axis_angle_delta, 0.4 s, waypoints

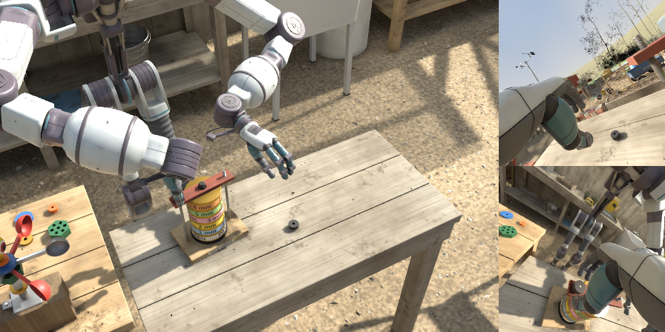R 624 -125 1031, 0 2 -100, -97 25 1, 47, tips 21 25 153, 34 92 155, 9 92 155. L 650 191 933, 60 14 -79, -77 -16 -62, 59, tips 22 -18 154, 33 -97 155, 9 -98 154. Base. Camera 1568 -449 2088, -61 36 -71, 55 83 -5

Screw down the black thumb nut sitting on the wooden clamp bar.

right position: 0.2 0.2 0.1; rotation: -0.03 -0.01 1.00 30.2; gripper: 4.7; thumb: 0.0 0.1 0.0; middle: 0.0 0.0 0.0
left position: 0.0 0.0 0.0; rotation: -0.73 -0.03 -0.69 0.1; gripper: 5.9; thumb: 0.0 0.1 0.0; index: 0.0 0.0 0.0
base: 0.0 0.0 0.0
